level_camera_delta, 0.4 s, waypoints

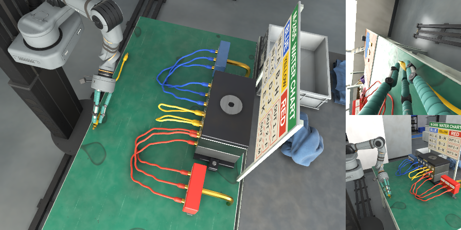R -288 1041 532, -20 58 -79, -77 41 49, 21. Base. Camera 1081, 5 88 48, 100 -6 0

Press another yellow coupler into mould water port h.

R615421532500448500489
